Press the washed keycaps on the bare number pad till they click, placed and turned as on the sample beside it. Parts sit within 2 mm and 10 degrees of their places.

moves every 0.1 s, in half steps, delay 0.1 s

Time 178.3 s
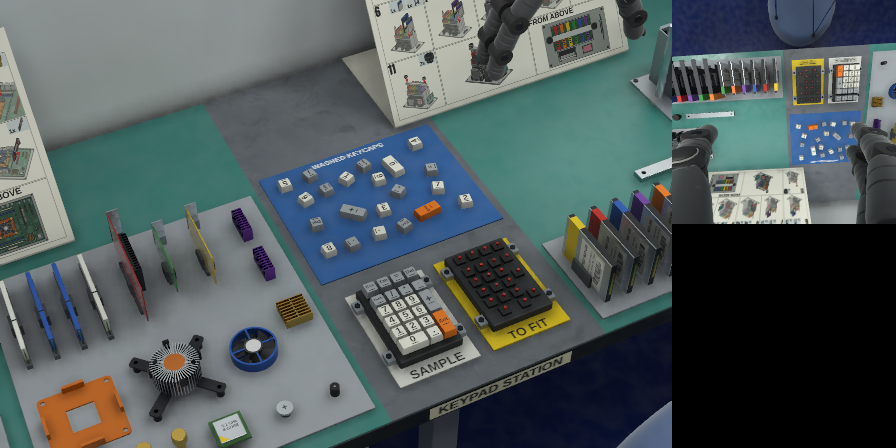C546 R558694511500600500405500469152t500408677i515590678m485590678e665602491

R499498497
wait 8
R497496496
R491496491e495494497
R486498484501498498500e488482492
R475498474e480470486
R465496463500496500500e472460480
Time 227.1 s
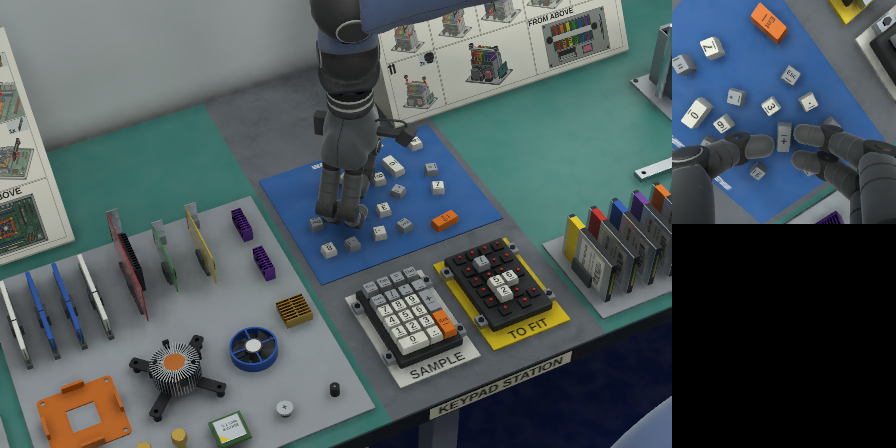C546 R497772525501600500467500406019t500478658i515519660m485520660e596642505

R497504496
R495510497500502500500
R496514498
R499514497
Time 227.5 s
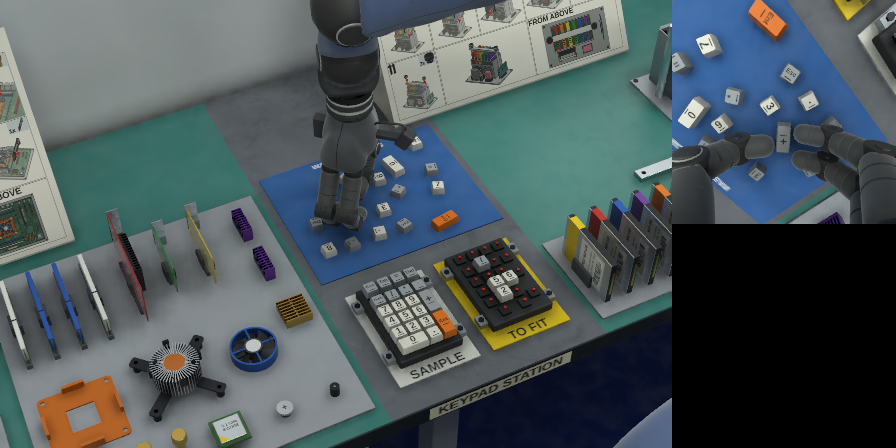C546 R497773524500600501466501406019t500478658i515519660m485520660e595643505

R500510496
hold
R499498497
hold
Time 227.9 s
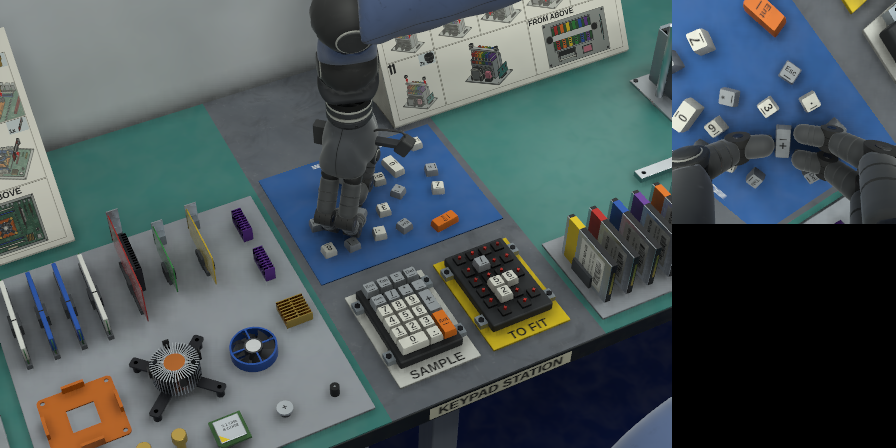C546 R497776524500600500466501406019t500478658i515519660m485520660e595644505

Rt500504500i500496500m500496500
Rt500505500
Ri500495500m500495500
Rt500504500i500495500m500495500
Rt500498500i500495500
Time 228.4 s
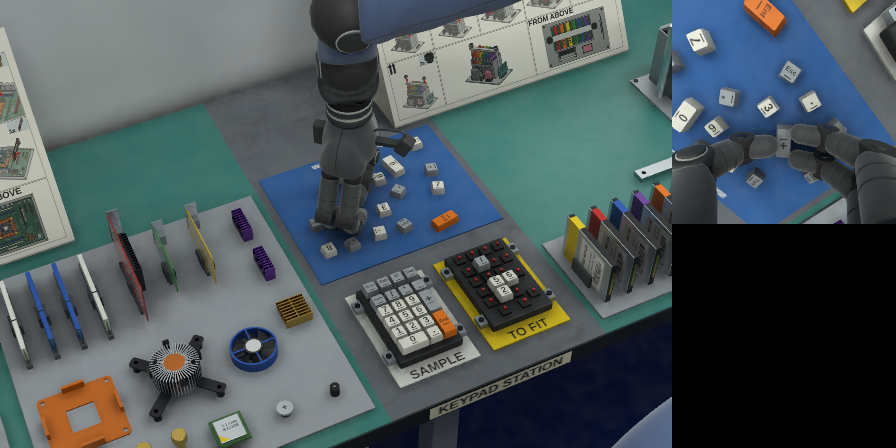C546 R497776524500600500466501406011t500482658i515515660m485516660e595644505

Rt500500499i500500499m500500499
Rt500502498i500499498m500499498
Rt500504498m500500499
Rt500504499i500498500m500498500
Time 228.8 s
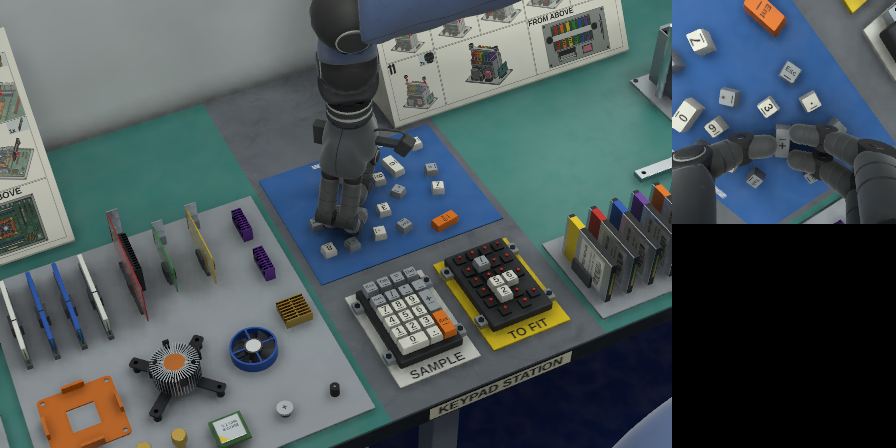C546 R497776524500600500466501406011t500482658i515515659m485515659e595644505

hold
Ri500497499m500497499
hold
Rt500504498i500497498
R499498497
R499492497
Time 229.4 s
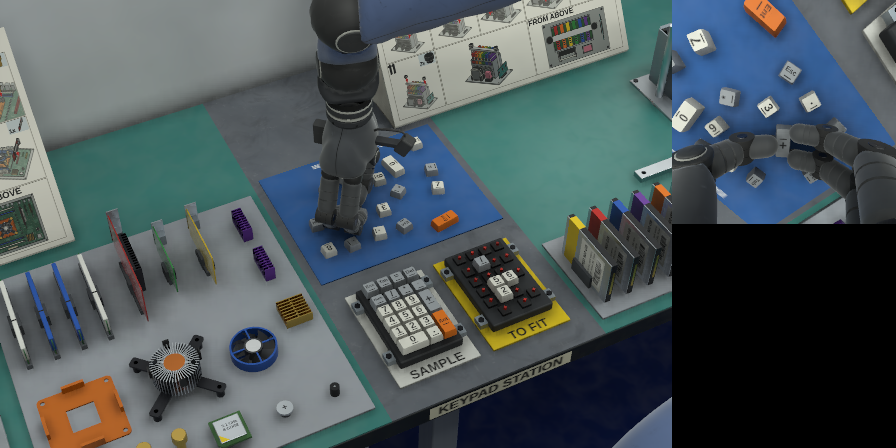C546 R497776524500600501466501406010t500482658i515515660m485515660e595644505

R499484497
R499474497
R500468496
R509464491500504500500
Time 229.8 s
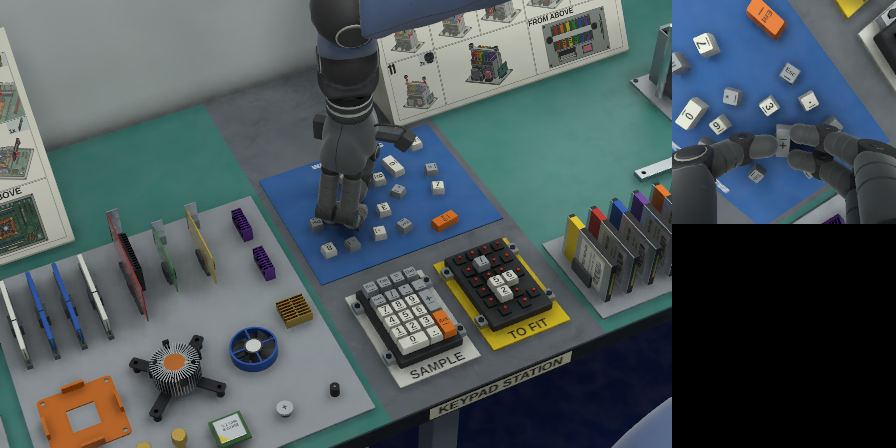C546 R497773524500600501466501406010t500482658i515515660m485515660e596643505

R521464484500510500500
R542470469500520500500e546480507
R561482457500528500500
R581488448500534500500
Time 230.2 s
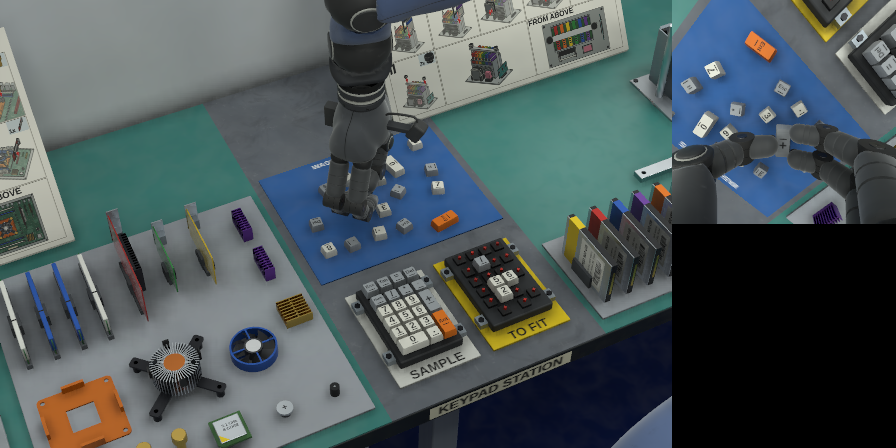C546 R502766521500600501458501409010t500482658i515515660m485515660e603638506

R594492439498540499500
R592496436498540499500
R588500434498542499500e581508508
R586500438498542499500e578506505
